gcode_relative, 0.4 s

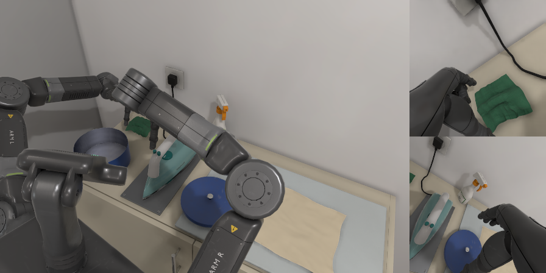R 429 82 298, 0 0 -100, 100 0 0, 96, tips 15 -12 123, 21 106 124, 4 106 125, -13 107 122, -28 104 102. L 622 441 64, 0 0 -100, -98 -22 0, 70, tips 15 12 123, 16 -101 125, 6 -44 74, -10 -40 67, -21 -39 60. Camera -12 -327 836, 62 41 -68, 58 -81 4

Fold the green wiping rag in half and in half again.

T2 G91 G1 X6.4 Y-5.4 Z-8.0 A-0.1 B-0.2 C0.0 S51.1
T2 M100 (thumb) 0.1 -15.5 1.9
T2 M100 (index) -1.4 14.3 1.8
